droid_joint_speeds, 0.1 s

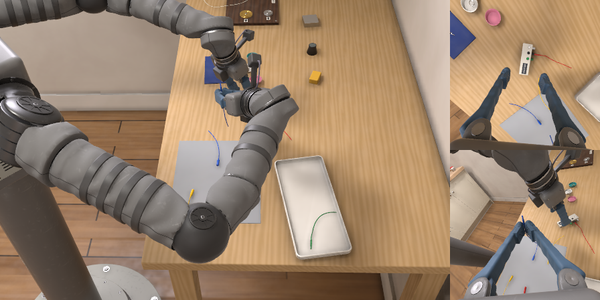R joints 54 72 -58 105 -66 67 -74, 500 -227 1015, 13 86 -50, 95 -26 -18, 2. L joints 86 -11 -102 53 -125 84 44, 630 -152 886, 28 -4 -96, -1 -100 4, 65. Camera -94 -1005 1872, 41 54 -73, 76 -64 -5

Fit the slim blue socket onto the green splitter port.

[-0.18, 0.06, 0.19, 0.17, -0.11, -0.25, -1.41, 1.00, -0.11, -0.03, -0.03, -0.08, -0.05, -0.11, 0.06, 0.47]
